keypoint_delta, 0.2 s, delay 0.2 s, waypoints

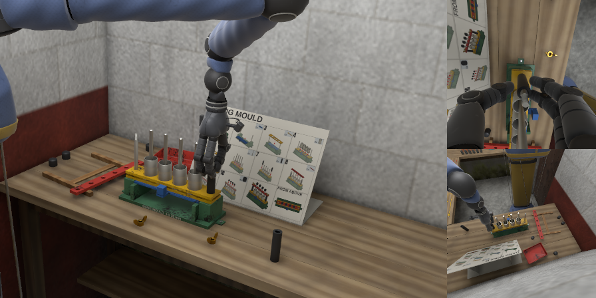R 9 691 1493, 0 100 -5, -49 -4 -87, 28, tips 0 -26 176, 15 24 178, -15 24 178. Base. Camera 860, 2 39 92, 100 -6 0

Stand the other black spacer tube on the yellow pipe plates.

R500492499505500511495500493t500495500i500506500m500505500
